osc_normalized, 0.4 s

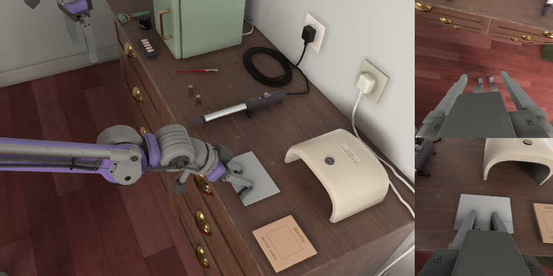R 719 -459 18, 66 -20 -72, -29 -96 0, 40. L 584 -15 196, 0 0 -100, 0 -100 0, 80. Camera 299 -804 735, 45 50 -74, 76 -65 1

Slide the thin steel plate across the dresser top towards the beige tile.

[-0.145, -0.194, 0.003, 0.000, 0.000, 0.000, 0.00, 0.000, 0.000, 0.000, 0.000, 0.000, 0.000, -1.00]
